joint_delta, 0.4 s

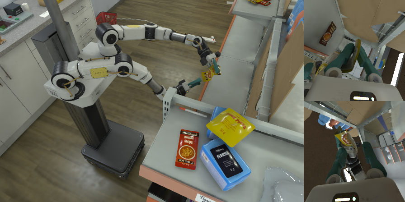R joints -35 80 -8 66 -10 -72 -54, 604 200 139, 67 70 24, -12 43 -90, 34. L joints 59 105 102 73 114 -38 44, 681 247 203, 73 -57 -37, 29 -23 93, 1. Torso joints 802. Camera 743 -625 961, -30 56 -77, 90 43 -4

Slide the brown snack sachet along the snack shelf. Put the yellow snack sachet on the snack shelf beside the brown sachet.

R500520501442500538506500 L500500500499500500500499
